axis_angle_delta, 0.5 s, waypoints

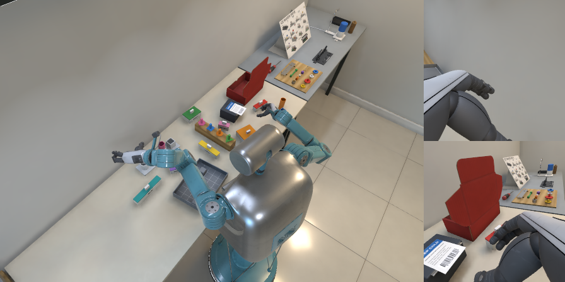R 470 -435 150, 65 31 -69, 42 -91 -1, 51, tips 15 14 125, 21 80 125, 4 80 125. L 478 379 426, 84 -14 -53, -17 -99 0, 96, tips 15 12 123, 21 -106 124, 4 -106 125. Base. Camera -258 552 1381, 47 -39 -79, -61 -79 3

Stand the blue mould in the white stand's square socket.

right position: -9.7 -17.7 -2.1; rotation: -0.04 0.05 -1.00 18.3; gripper: 5.0; thumb: 0.0 0.1 0.0; index: 0.0 0.0 0.0; middle: 0.0 0.1 0.0
left position: 0.0 0.0 0.0
base: 0.0 0.0 0.0
